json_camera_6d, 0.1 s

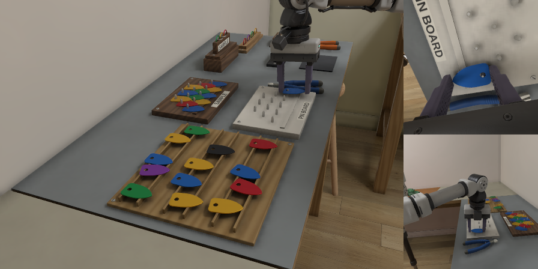R 235 -119 972, 9 90 42, -91 -10 40, 55. Camera 1230, -4 -86 -50
{"arm": {"position": [0.235, -0.119, 0.972], "rotation": [-0.404, 0.418, -0.814, -0.911, -0.100, 0.400], "gripper": 0.055}}

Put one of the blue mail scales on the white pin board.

{"arm": {"position": [0.235, -0.117, 0.973], "rotation": [-0.404, 0.418, -0.814, -0.911, -0.101, 0.400], "gripper": 0.070}}
